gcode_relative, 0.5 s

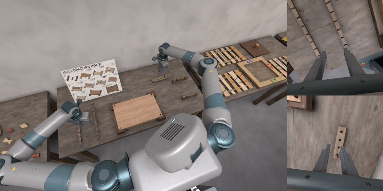R 755 -298 962, -1 1 -100, 100 1 -1, 28. L 473 383 959, 0 0 -100, -26 -97 0, 49. Base. Camera 34 126 1904, 49 -19 -85, -33 -94 2

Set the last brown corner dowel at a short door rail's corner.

T1 G91 G1 X12.8 Y-40.4 Z-12.6 A-0.2 B-0.1 C-0.4 S28.0
T2 G91 G1 X-0.1 Y-0.3 Z0.2
